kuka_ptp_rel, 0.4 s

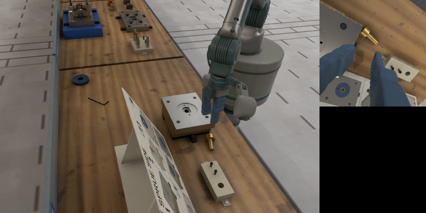R joints -46 36 102 5 40 32, 411 420 996, -1 8 -100, -17 98 8, 32. Torso joints 263. Base. Camera 817 983 1584, -27 -73 -63, -95 31 4

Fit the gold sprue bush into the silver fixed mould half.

PTP_REL {A1 -0.45, A2 1.99, A3 0.02, A4 4.04, A5 0.55, A6 -34.85}
